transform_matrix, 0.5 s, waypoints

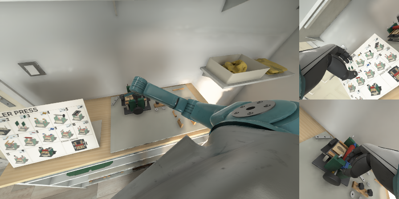R 514 -242 1018, 1 0 -100, 92 -39 0, 27, tips 14 27 124, 24 68 125, 7 69 125. L 449 294 1184, 43 -20 -88, -80 37 -47, 40, tips 15 -19 124, 24 -75 125, 6 -74 125. Base. Head -36 47. Camera 94 -47 1503, 55 -40 -73, -59 -81 0
right matrix: 0.392 0.920 0.006 0.514 0.920 -0.392 0.004 -0.242 0.006 0.004 -1.000 1.018; gripper: 0.027; thumb: 0.014 0.027 0.124; index: 0.024 0.068 0.125; middle: 0.007 0.069 0.125
left matrix: -0.420 -0.799 0.431 0.449 -0.908 0.370 -0.198 0.294 -0.002 -0.474 -0.880 1.184; gripper: 0.040; thumb: 0.015 -0.019 0.124; index: 0.024 -0.075 0.125; middle: 0.006 -0.074 0.125
base: 0.000 0.000 0.000
head: -0.629 0.821

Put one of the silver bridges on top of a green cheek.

right matrix: 0.393 0.920 0.007 0.515 0.920 -0.393 0.004 -0.242 0.007 0.005 -1.000 1.046; gripper: 0.034; thumb: 0.015 0.022 0.124; index: 0.024 0.070 0.125; middle: 0.007 0.071 0.125
left gripper: 0.039; thumb: 0.015 -0.019 0.125; index: 0.024 -0.074 0.126; middle: 0.007 -0.074 0.125
